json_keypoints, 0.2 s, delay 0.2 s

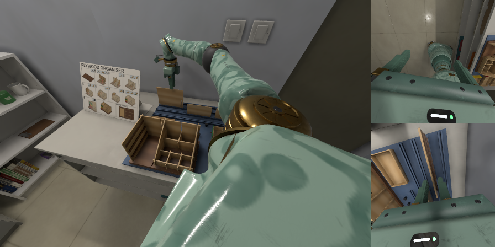R 496 -624 173, 0 0 -100, 26 -97 0, 24. L 402 219 361, 0 0 -100, 0 -100 0, 110. Base. Head -62 46. Camera 109 -71 543, 33 -61 -72, -88 -48 0
{"right": {"points": [496.3, -623.8, 293.2, 490.4, -602.8, 173.2, 501.9, -645.5, 173.3]}, "left": {"points": [402.6, 218.6, 481.0, 402.2, 153.7, 361.0, 402.2, 283.7, 361.0]}, "base": [0.0, 0.0, 0.000], "head": [-1.075, 0.800]}

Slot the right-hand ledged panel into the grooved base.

{"right": {"points": [494.1, -623.1, 280.6, 488.1, -602.0, 160.6, 499.7, -644.8, 160.7]}, "left": {"points": [402.7, 218.8, 480.9, 402.4, 153.8, 360.9, 402.3, 283.8, 360.9]}, "base": [0.0, 0.1, 0.001]}
